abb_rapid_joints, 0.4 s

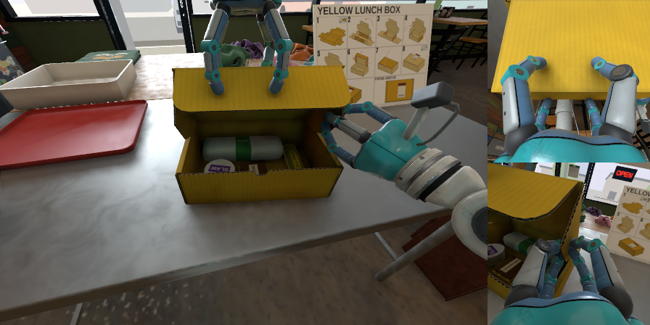R joints -11 14 -20 117 -143 12 -83, 443 -151 130, 89 45 0, 38 -74 -56, 5, tips 0 -10 123, 11 0 122, 0 8 123, -12 0 125. L joints 82 17 -63 76 -92 99 31, 438 -1 199, -15 -1 -99, 74 -66 -11, 87, tips 0 50 124, 50 0 123, 0 -50 123, -50 0 123. Torso joints 490. Base. Head 0 42. Camera 159 0 290, 74 0 -67, 0 -100 0
T_ROB_R: MoveAbsJ [-11.2,13.9,-20.2,116.7,-143.1,11.9,-83.2], vmax, fine, tool0;
T_ROB_R: g_MoveTo 4.6;
T_ROB_R: Set_thumb [0.0,-10.5,123.4];
T_ROB_R: Set_index [11.2,0.0,122.1];
T_ROB_R: Set_middle [0.0,7.5,122.5];
T_ROB_R: Set_ring [-12.3,0.0,125.3];
T_ROB_L: MoveAbsJ [81.5,17.3,-63.1,75.5,-92.4,99.2,31.2], vmax, fine, tool0;
T_ROB_L: g_MoveTo 86.9;
T_ROB_L: Set_thumb [0.0,50.1,123.6];
T_ROB_L: Set_index [49.6,0.0,123.3];
T_ROB_L: Set_middle [0.0,-50.2,123.2];
T_ROB_L: Set_ring [-50.4,0.0,123.2];
Set_torso [490.2];
Set_base [0.0,0.0,0.0];
Set_head [0.1,42.0];

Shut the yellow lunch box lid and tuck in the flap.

T_ROB_R: MoveAbsJ [-12.2,14.2,-19.9,118.7,-143.3,13.6,-83.0], vmax, fine, tool0;
T_ROB_R: g_MoveTo 17.7;
T_ROB_R: Set_thumb [0.0,-17.7,122.5];
T_ROB_R: Set_index [19.0,0.0,122.6];
T_ROB_R: Set_middle [0.0,16.9,122.5];
T_ROB_R: Set_ring [-20.1,0.0,123.5];
T_ROB_L: MoveAbsJ [81.5,17.4,-63.2,75.7,-92.4,99.1,31.3], vmax, fine, tool0;
T_ROB_L: g_MoveTo 87.0;
T_ROB_L: Set_thumb [0.0,50.3,123.6];
T_ROB_L: Set_middle [0.0,-50.1,123.3];
T_ROB_L: Set_ring [-48.5,0.0,123.2];
Set_base [-0.1,0.0,0.0];
